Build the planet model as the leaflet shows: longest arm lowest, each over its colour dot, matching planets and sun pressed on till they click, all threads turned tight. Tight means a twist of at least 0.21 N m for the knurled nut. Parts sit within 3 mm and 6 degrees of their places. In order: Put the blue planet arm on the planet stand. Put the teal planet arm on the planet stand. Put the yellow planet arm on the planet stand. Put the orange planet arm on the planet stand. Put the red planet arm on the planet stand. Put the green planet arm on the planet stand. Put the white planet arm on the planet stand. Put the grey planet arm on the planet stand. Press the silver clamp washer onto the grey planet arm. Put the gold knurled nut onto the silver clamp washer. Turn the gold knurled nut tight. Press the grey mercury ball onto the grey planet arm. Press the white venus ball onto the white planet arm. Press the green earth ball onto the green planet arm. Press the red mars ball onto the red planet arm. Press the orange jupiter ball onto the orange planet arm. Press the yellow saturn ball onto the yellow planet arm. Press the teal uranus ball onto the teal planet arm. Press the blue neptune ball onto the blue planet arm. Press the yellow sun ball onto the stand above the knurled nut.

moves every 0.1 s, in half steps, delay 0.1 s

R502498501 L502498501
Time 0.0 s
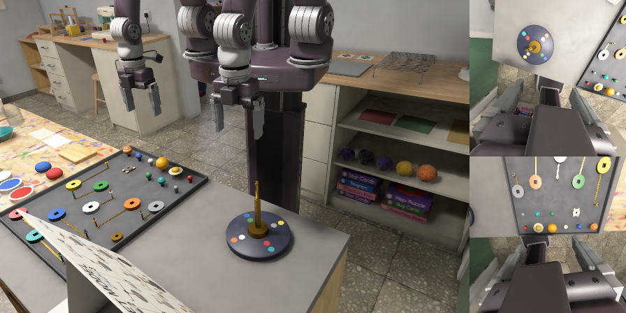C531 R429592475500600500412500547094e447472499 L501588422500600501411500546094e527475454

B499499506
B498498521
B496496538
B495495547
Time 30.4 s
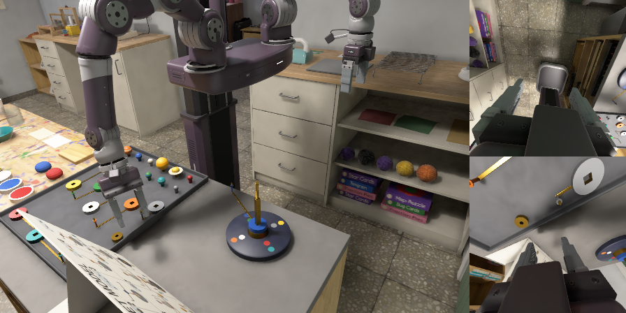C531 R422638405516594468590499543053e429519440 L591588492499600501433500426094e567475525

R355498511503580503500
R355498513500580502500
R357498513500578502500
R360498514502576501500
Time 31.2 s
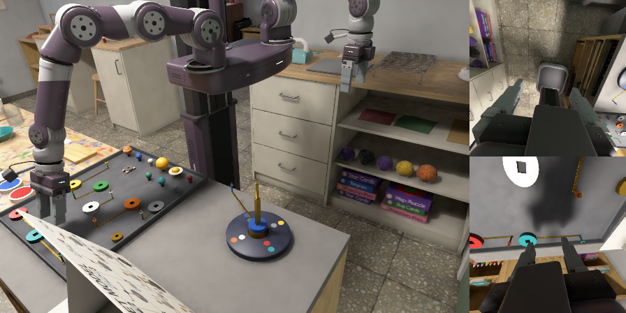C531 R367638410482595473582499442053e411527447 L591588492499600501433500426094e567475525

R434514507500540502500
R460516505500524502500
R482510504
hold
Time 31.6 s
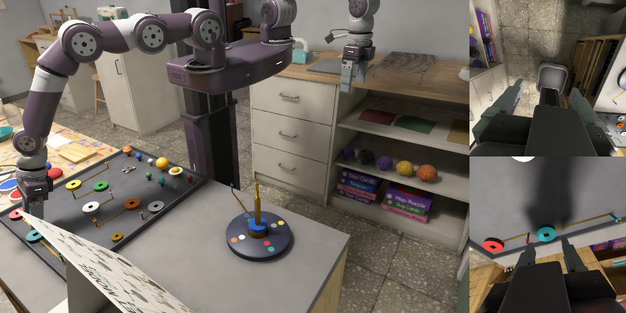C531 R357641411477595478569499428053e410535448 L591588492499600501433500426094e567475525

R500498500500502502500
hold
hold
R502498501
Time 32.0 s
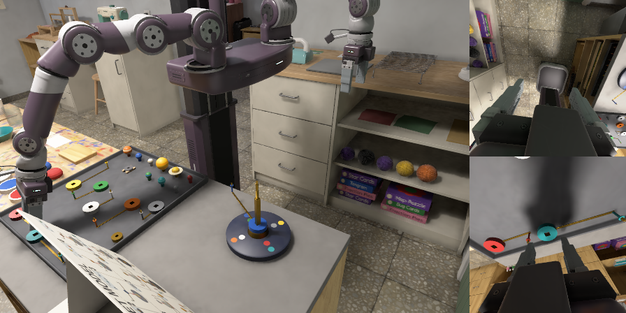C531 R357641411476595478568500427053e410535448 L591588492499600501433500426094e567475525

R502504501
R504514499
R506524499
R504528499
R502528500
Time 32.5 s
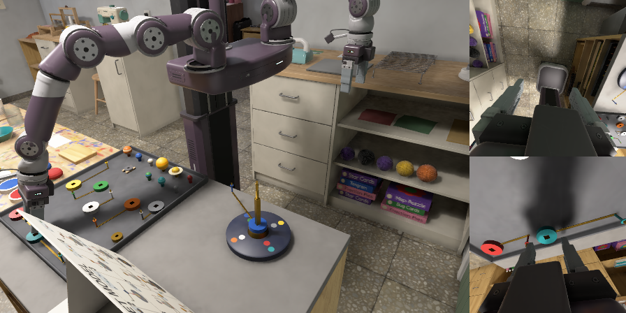C531 R358645411477595478568500427053e410539447 L591588492499600501433500426094e567475525

R502520501
R502510501
R500502502
hold
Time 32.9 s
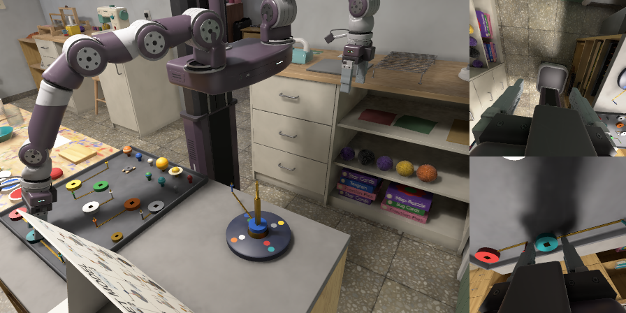C531 R358649411477595478568500427053e410542447 L591588492499600501433500426094e567475525

hold
hold
R500500502498498500500
R499502504
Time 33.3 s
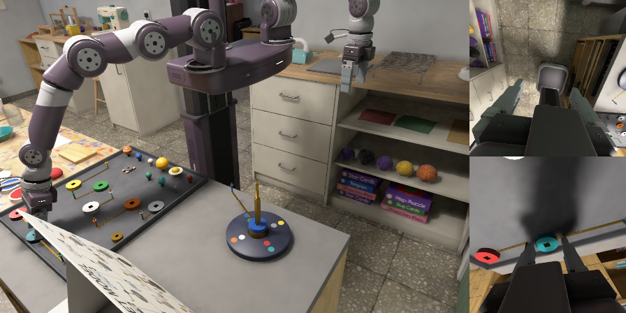C531 R357649411477595478569500427053e410543447 L591588492499600501433500426094e567475525

R499506504
R499506502
R500508502
R502506501
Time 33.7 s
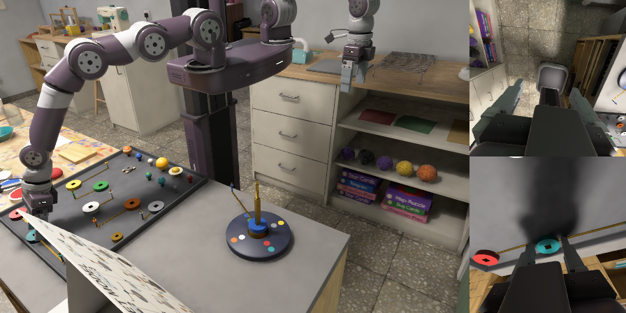C531 R357651411477595477569500428053e410545448 L591588492499600501433500426094e567475525

R502504501
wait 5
R502498501
hold
hold
R502498501500500500460
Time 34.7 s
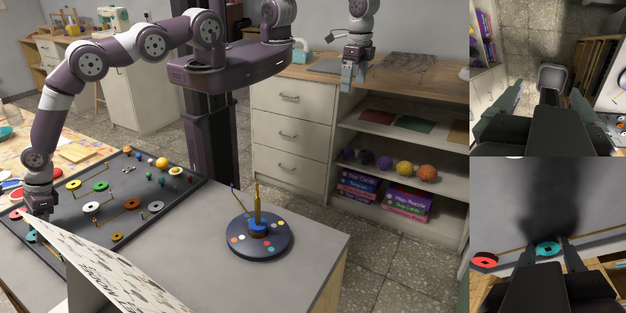C531 R357652411477595477569500428053e410546448 L591588492499600501433500426094e567475525

R502498501500500500460
R502498501500500500460
R500498502500500502490
R500498502500500500490
R500498502500500500490
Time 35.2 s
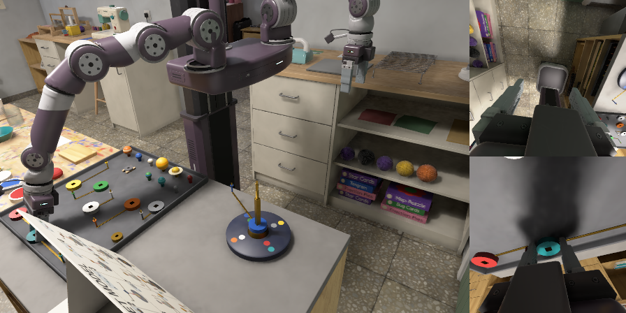C531 R357652411477595477569499428046e410546448 L591588492499600501433500426094e567475525

hold
R502498501
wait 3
R512492499500490500500
R528484498500474500500
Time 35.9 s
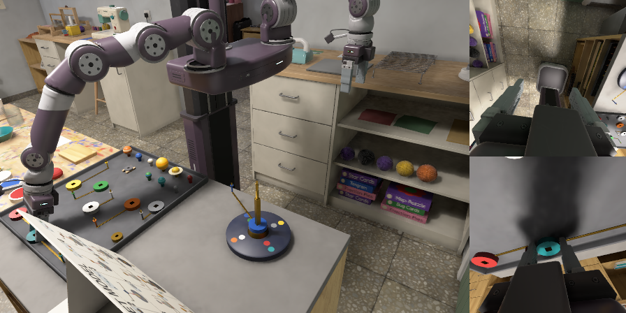C531 R357652411477595477569500428046e410545448 L591588492499600501433500426094e567475525

R552470494500452500500
R572460492500432500500
R588452490500416500500
R600448489500406498500
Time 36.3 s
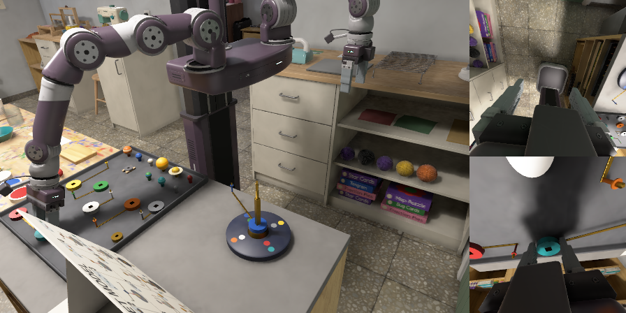C531 R369646409486595471591501459046e411533447 L591588492499600501433500426094e567475525

R604446490500402498500
R606446490500400498500
R605448492500400498500
R605448494500400498500
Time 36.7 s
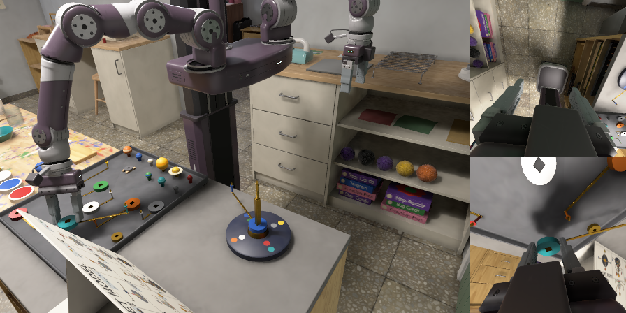C531 R390636407508595469596501528046e415520444 L591588492499600501433500426094e567475525

R604448496500400498500
R601446495501402498500
R602446497501402498500
R600446497501400498500
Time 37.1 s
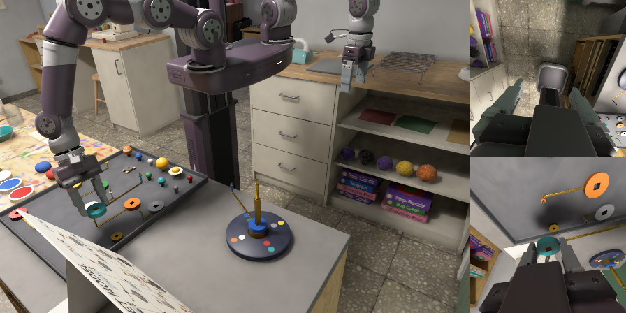C531 R411626406526595482554501584046e424510439 L591588492499600501433500426094e567475525

R598448500501400498500
R598448500501400498500
R597446500500402498500
R595446501500400498500
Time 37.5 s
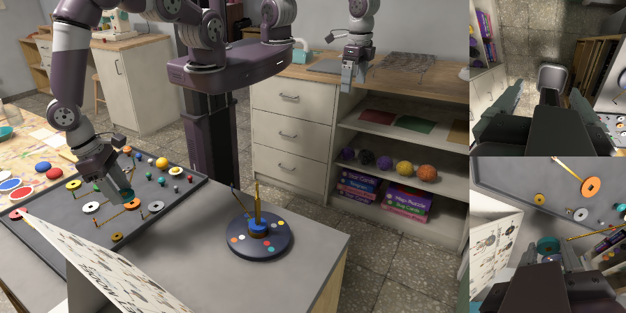C531 R432615406532595504486500599046e438502432 L591588492499600501433500426094e567475525

R592452499502402500500
R590458498502402500500
R590468498502402500500
R589480496502402500500
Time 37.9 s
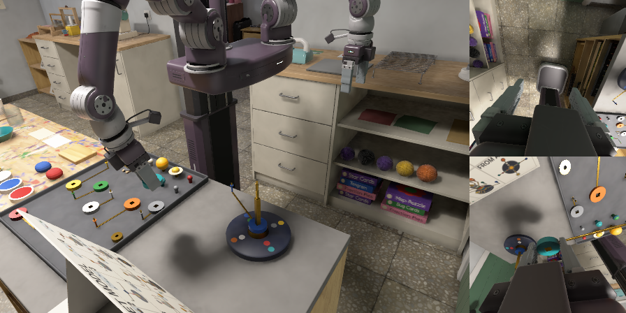C531 R450607405521595524425500566046e456495427 L591588492499600501433500426094e567475525

R589490496500402500500
R587494494500402498500
R585496495500402498500
R585496493500404500500
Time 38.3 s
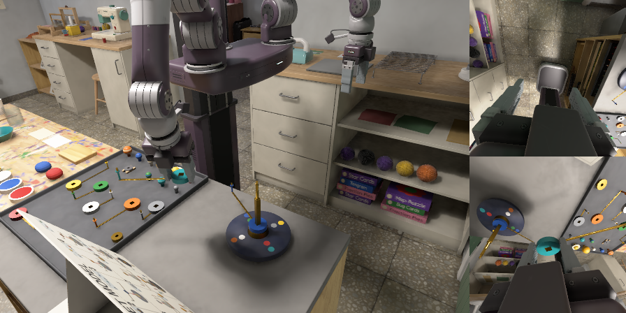C531 R469605404500595532400500500046e475494424 L591588491499600501433500426094e567475525

R586496490500404500500
R588498490500404500500
R588498490500404500500
R589496487500404498500
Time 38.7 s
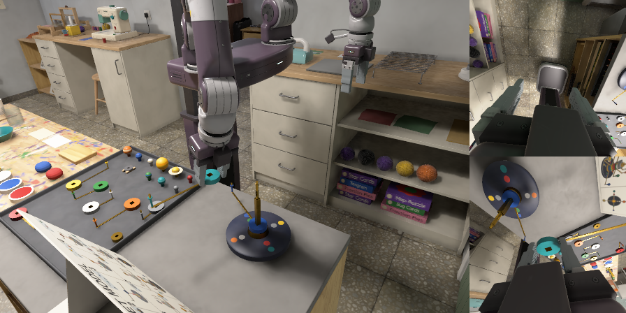C531 R487605401478594524424499435046e494495426 L591588492499600501433500426094e567475525

R589496486501404498500
R589498486500404500500
R587498486500408500500
R581496487500416498500
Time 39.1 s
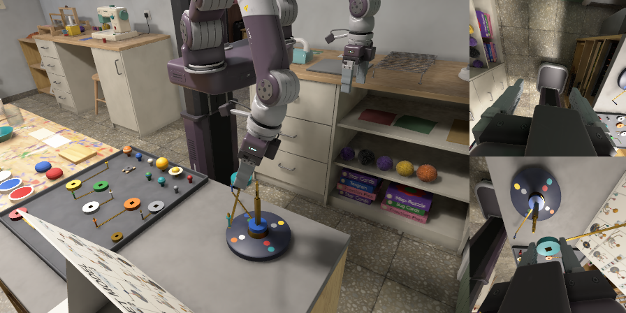C531 R506605398467594505485500401046e509495432 L591588492499600501433500426094e567475525

R561496490500438498500
R538496495498462499500
R516498498500482498500
R504498501500494500500
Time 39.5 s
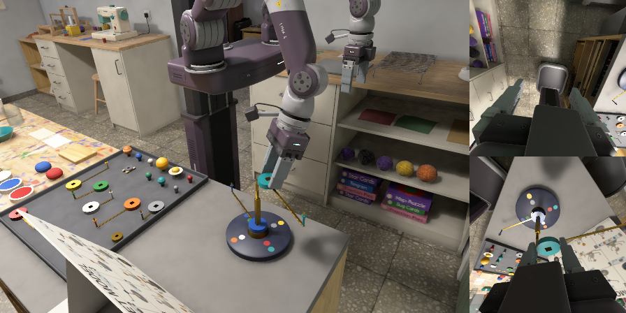C531 R517605396468594492525500403046e514495435 L591588492499600501433500426094e567475525

Re505498495 Le501504498
hold
hold
hold
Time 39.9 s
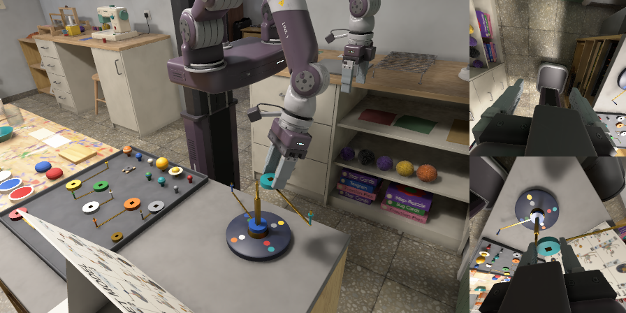C531 R518605396468594492526500403046e515495434 L591588492499600501433500426094e567475525

hold
hold
R499496502
R497496503
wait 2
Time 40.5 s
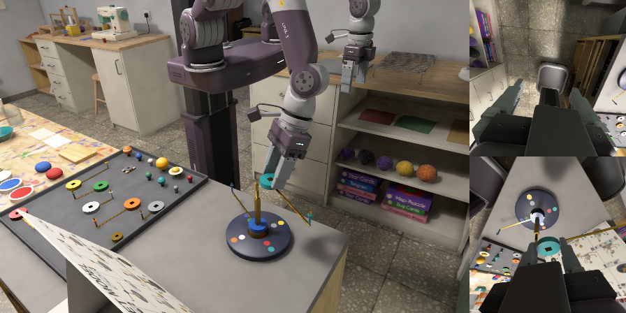C531 R517605396468594492526500403046e515495434 L591588492499600501433500426094e567475525

hold
R491498512
R480500521
R472500529500498500500
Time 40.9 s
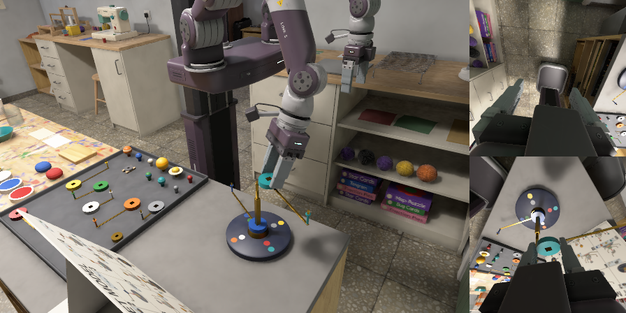C531 R515606398468594492526500403046e514494435 L591588492499600501433500426094e567475525

R472500529
R477500524
R483502516
R492510508
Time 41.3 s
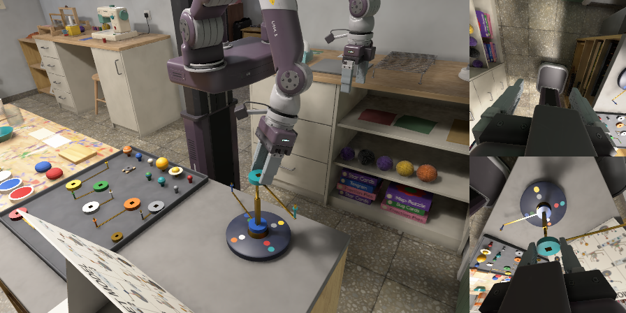C531 R510606402469595491527500404046e512492436 L591588492499600501433500426094e567475525

R495520505
R499530504
R499536504
R500542502
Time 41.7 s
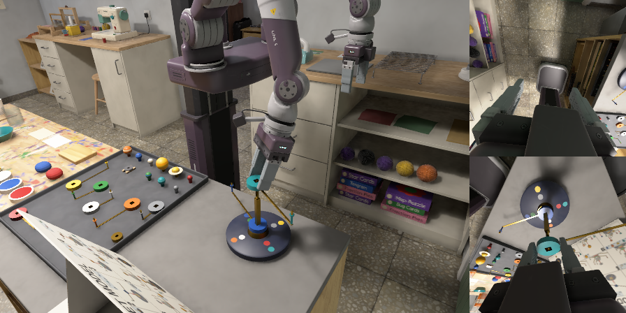C531 R510613402468594492527500404046e514496433 L591588492499600501433500426094e567475525

R499544502
R500536502
R500524502
R501514504
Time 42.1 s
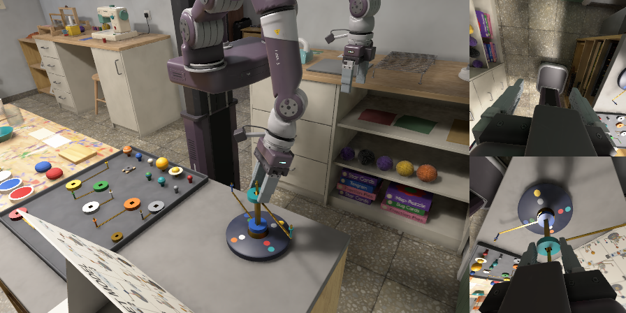C531 R510621402468594492527500404046e515503430 L591588492499600501433500426094e567475525

R499510504
hold
hold
hold
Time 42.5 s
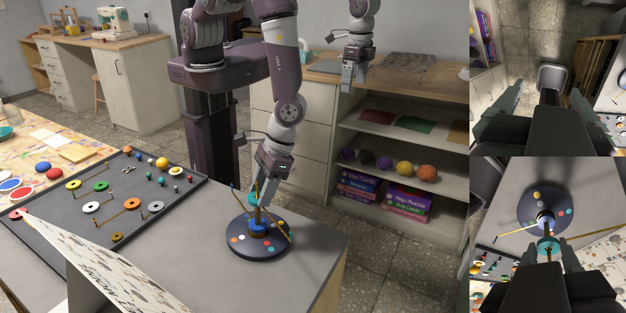C531 R510623402469595491527500404046e516504430 L591588492499600501433500426094e567475525

R499514502
R499534502
R499548502
R499554504
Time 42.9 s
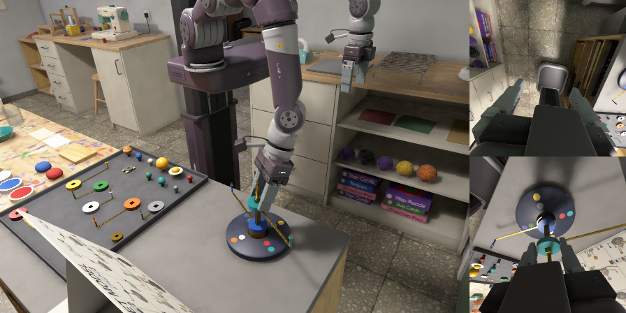C531 R510629402468594491527500404046e517510428 L591588492499600501433500426094e567475525

R499556504
R499552504
R499538504
R499522504
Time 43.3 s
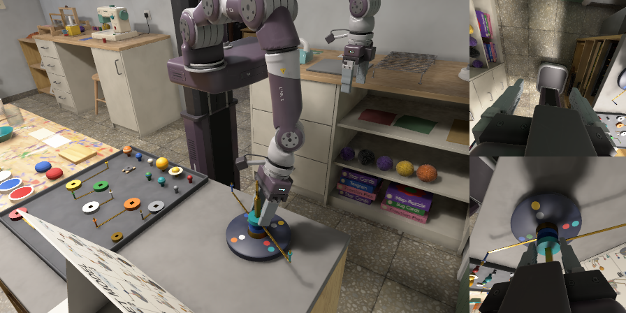C531 R510640402468594491527500404046e518520426 L591588492499600501433500426094e567475525

R499508504
hold
R499498504
hold
R499500504500500500511
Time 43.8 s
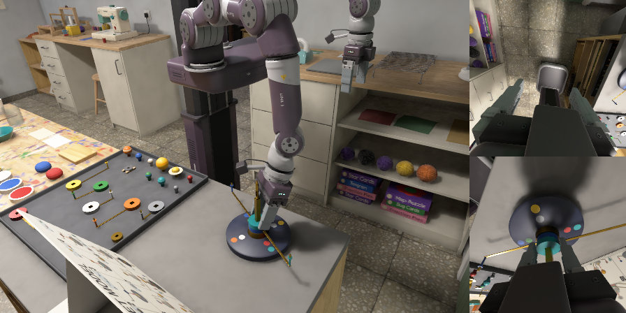C531 R510641402468594491527500404046e518521426 L591588492499600501433500426094e567475525

hold
hold
hold
hold
hold
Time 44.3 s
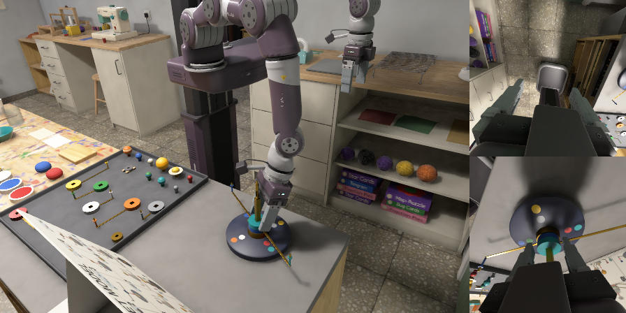C531 R510641402468594491527500404057e518522426 L591588492499600501433500426094e567475525

R499484502
R498466500
R494438501500502500500
R486416501500506500500
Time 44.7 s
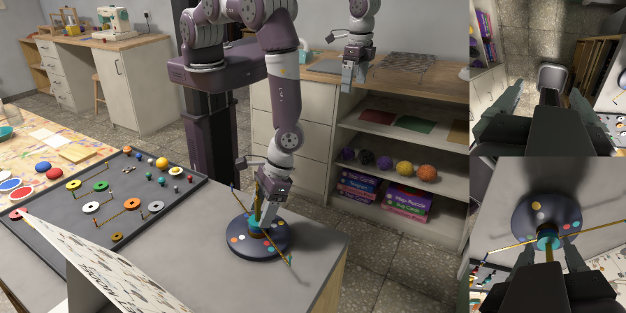C531 R510635402469595491526500404057e517515427 L591588492499600501433500426094e567475525

R461408501500514500500
R434412501500522500500
R406436501500530502500
R386462504502536501500
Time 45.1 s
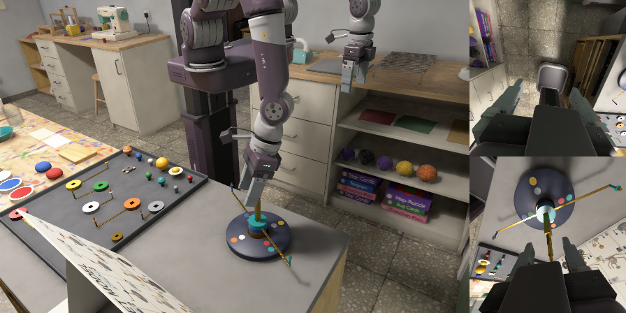C531 R497618402468595495513499401057e506500428 L591588492499600501433500426094e567475525

R377484508502540501500
R374492513500542502500
R373496517500540502500
R370498524500540502500
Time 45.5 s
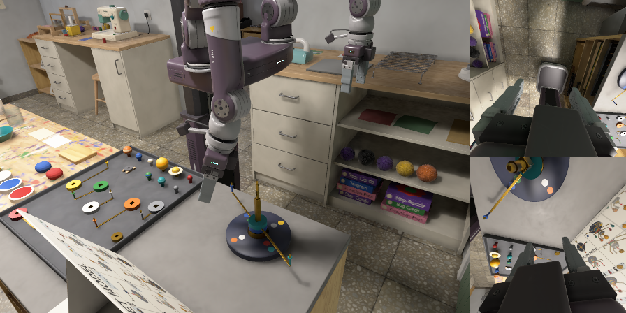C531 R472616404468595505484500401057e488497424 L591588491499600501433500426094e567475525

R369498528500540502500
R368498533499540502500
R369498538499540502500
R369498545500540502500
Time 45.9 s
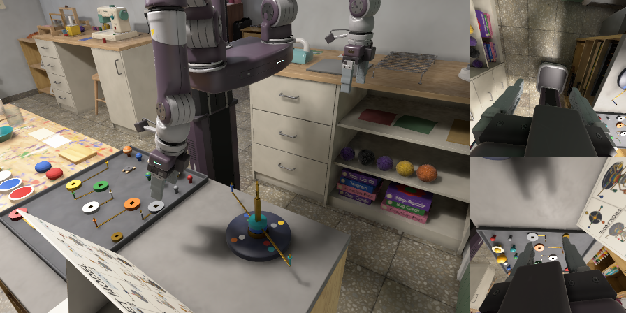C531 R445616410471595514457500410057e466497425 L591588492499600501433500426094e567475525

R370496551500540502500
R371496553500540502500
R371498556500540502500
R373498564500540502500
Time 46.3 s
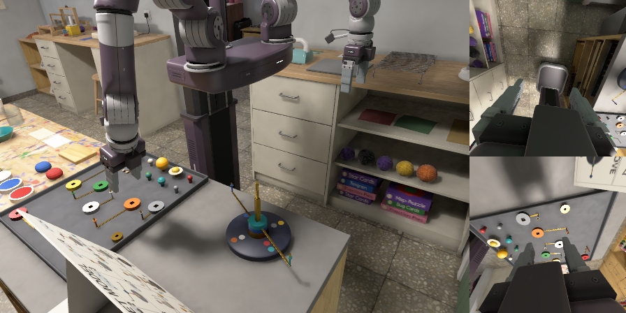C531 R418616420477595522433501426057e445498431 L591588492499600501433500426094e567475525

R378498569500538502500
R381498573500538502500
R382498577501540504500
R385502580501540504500
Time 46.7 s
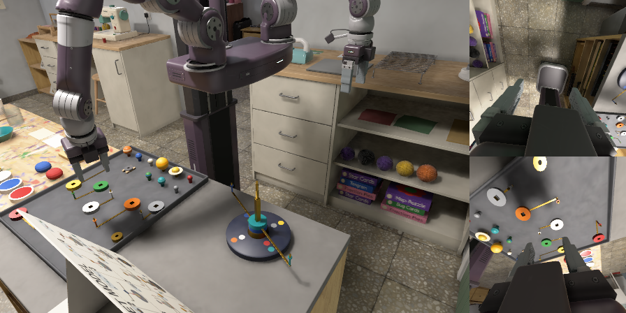C531 R396616433483595527417501445057e431501438 L591588492499600501433500426094e567475525

R392516584500538502500
R399534587500538502500
R409554585500536502500
R418572581500532502500
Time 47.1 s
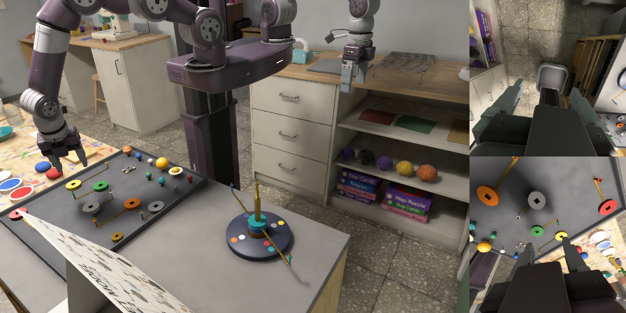C531 R372623451492595531404501473057e412513453 L591588492499600501433500426094e567475525

R426582579501530504500
R435582575501528504500
R452562558501522504500
R470542540500514502500
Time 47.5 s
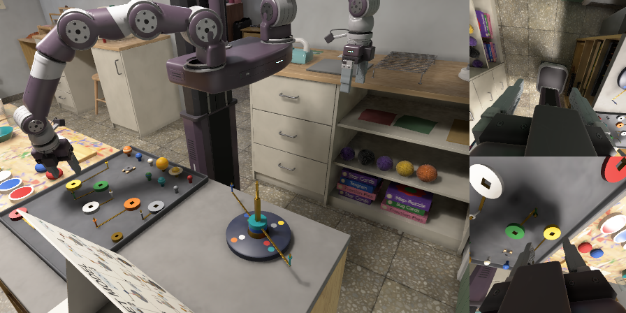C531 R359639466499595532400501492057e403533462 L591588492499600501433500426094e567475525

R484520520
R496508507500502502500
hold
hold
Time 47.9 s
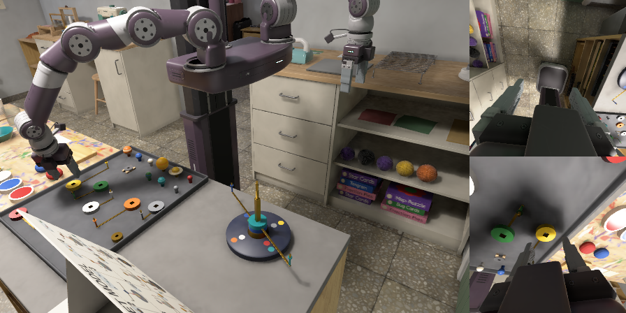C531 R356641468499595533400501495057e402538464 L591588492499600501433500426094e567475525

R502498501
hold
R502506501
R503520503
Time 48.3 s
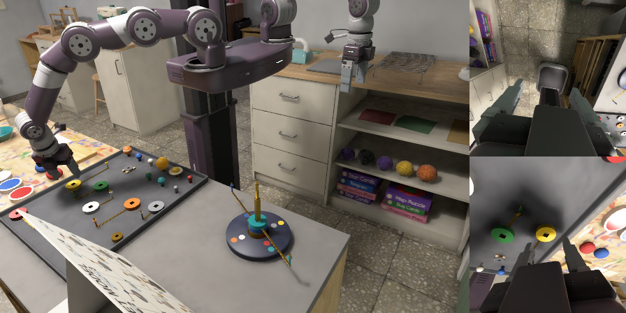C531 R356642468499595533400500495057e402538464 L591588492499600501433500426094e567475525

R505532503
R507540503
R504536501
R502526501
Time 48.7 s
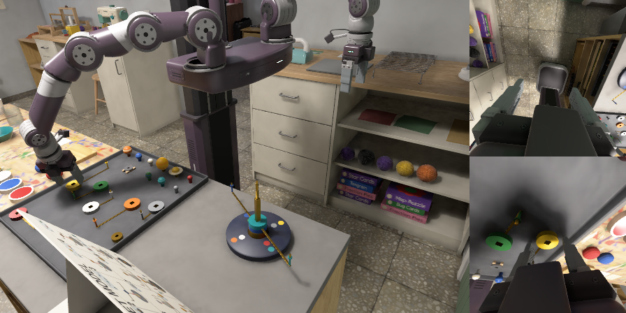C531 R357650468499594533400501495057e403545464 L591588492499600501433500426094e567475525

R502514501499500502500
hold
hold
hold
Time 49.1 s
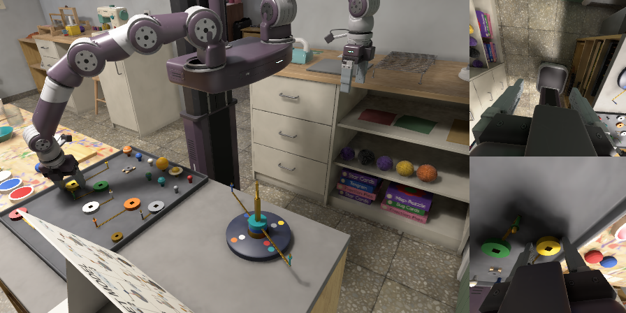C531 R357652468498595532400500495057e403547464 L591588492499600501433500426094e567475525

hold
hold
hold
R504498499
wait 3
R500498500500500500460
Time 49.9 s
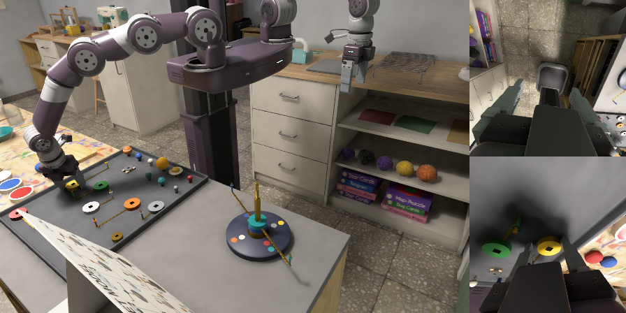C531 R358652468498595532400500495057e403547464 L591588492499600501433500426094e567475525

R500498500500500500460
R502498501500500500460
R502498501500500500490
R502498501500500500490
R502498501500500500490
hold
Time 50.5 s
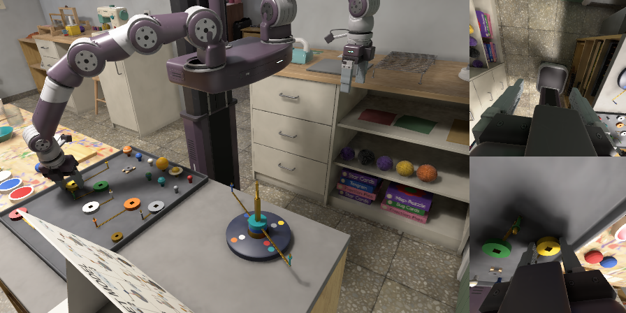C531 R357652468498595532400500495047e403547464 L591588492499600501433500426094e567475525

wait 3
R517488494500502500500
R536476486500504500500
R563456469500506500500
R589440457500508500500
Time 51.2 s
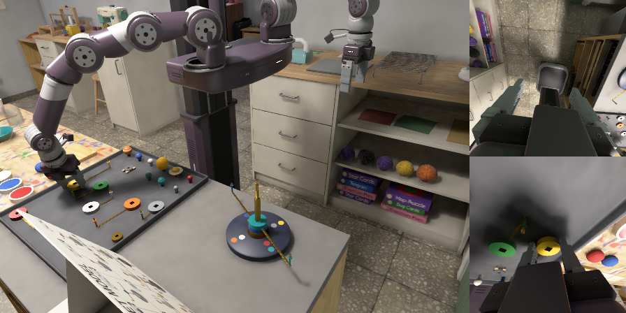C531 R362649466498595532400499497047e404538461 L591588492500600501433500426094e567475525

R607430448502512500500
R615426447501514498500
R617426446501514496500e546406448 Le500502500
R615426447499512496500
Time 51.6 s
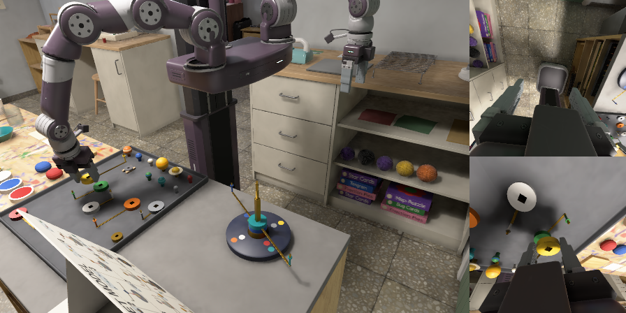C531 R384635455500595532400498505047e413517450 L591588492499600501433500426094e567475525

R615426447500512498500
R617428446501514498500
R617426446501514498500
R617428446500512498500
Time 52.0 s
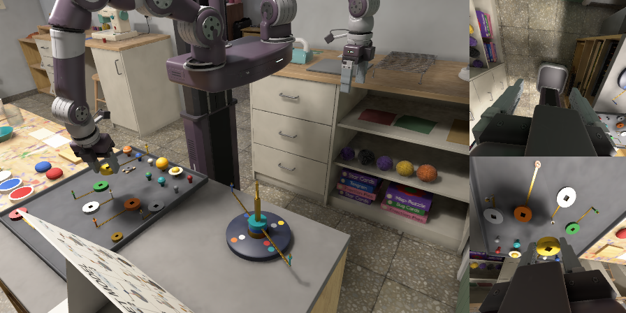C531 R408621444503595532401499513047e428501441 L591588492500600501433500426094e567475525

R617432446499512496500
R618438444499512496500
R622452443499514496500
R626468442501514498500
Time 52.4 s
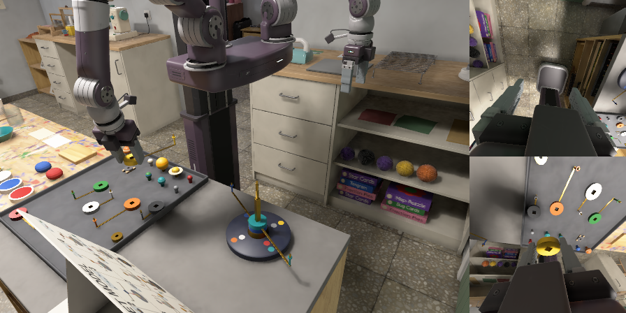C531 R432608432506595531402499521047e446489436 L591588492499600501433500426094e567475525

R628482440501514498500
R628492440499514496500
R630498439497514497500
R628498440498514499500
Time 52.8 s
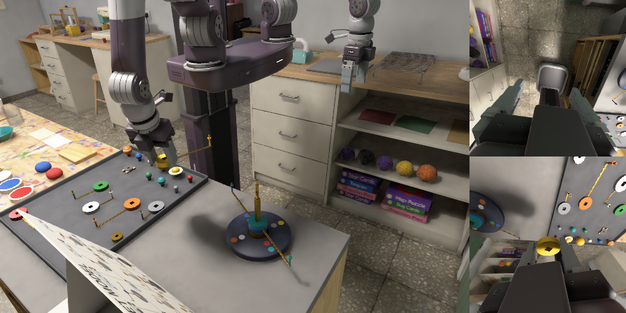C531 R458605420509595531405499531047e464489430 L591588491499600501433500426094e567475525

R628496442500514498500
R626496442499514496500
R620498443499514496500
R610498450499512496500
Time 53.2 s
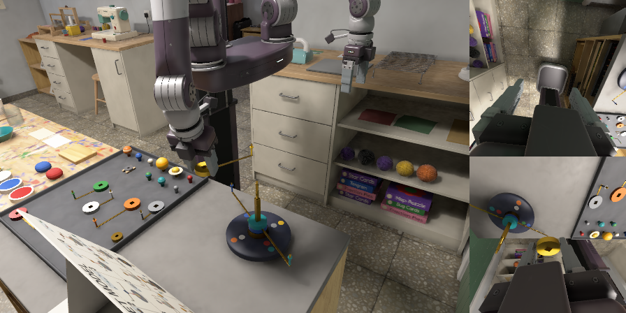C531 R484605408512595530408499540047e480492425 L591588492499600501433500426094e567475525

R582496465500510498500
R552496478498506499500
R524496490
hold
